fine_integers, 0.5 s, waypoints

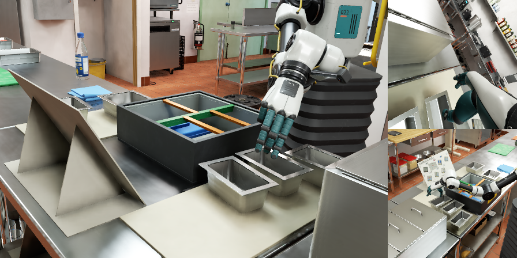R 592 -447 1076, -10 -20 -97, 88 -47 1, 74, tips 15 12 124, 22 111 122, 4 91 125, -13 113 120, -19 34 62. Base. Camera 1330 -777 1395, -92 18 -35, 18 98 4
59239,-44709,107630,25735,15444,-2851,7408,1464,1193,12403,2176,11144,12190,424,9058,12519,-1304,11288,12001,-1864,3352,6222,0,0,0

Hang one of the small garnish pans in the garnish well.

54894,-48309,103549,21414,22548,-1494,7428,1462,1200,12404,2219,11329,12139,428,9053,12524,-1299,11283,12006,-1839,3333,6233,-13,15,2
